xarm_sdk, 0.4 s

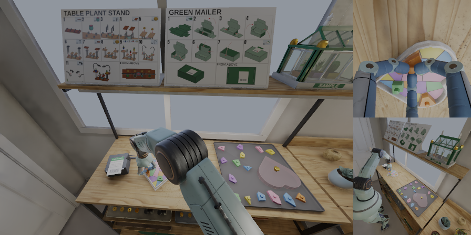R 449 421 40, 0 -1 -100, 89 -46 0, 9, tips 0 -14 132, 11 6 132, -9 5 132. Base. Camera 57 215 722, 81 5 -58, 6 -100 0
arm.set_servo_cartesian([448.8, 420.8, 40.0, 179.7, 0.2, 62.3])
arm.set_gripper_position(53)
arm.move_thumb(0.0, -13.9, 131.7)
arm.move_index(10.9, 6.1, 131.6)
arm.move_middle(-9.5, 5.3, 131.9)
base.move(0.0, 0.0, 0.0)

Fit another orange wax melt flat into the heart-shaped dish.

arm.set_servo_cartesian([448.8, 421.0, 30.0, 179.7, 0.1, 62.3])
arm.set_gripper_position(0)
arm.move_thumb(0.0, -7.9, 127.7)
arm.move_index(4.3, 1.2, 126.9)
arm.move_middle(-3.5, -0.7, 127.9)
base.move(0.0, -0.2, 0.0)
